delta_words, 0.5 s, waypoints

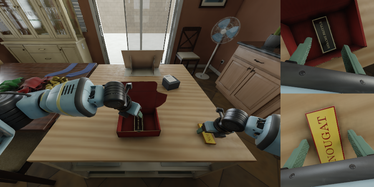R 392 539 255, 4 98 21, 99 -2 -10, 83. L -31 403 295, 26 91 32, 87 -9 -48, 64. Base. Head 0 42. Camera 558, 0 67 74, 100 0 0

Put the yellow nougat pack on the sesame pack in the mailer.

R down 2 tipaway 0 close 6 L left 57 up 35 near 11 tipaway 5 cw 20 tipright 5 close 6 E499500
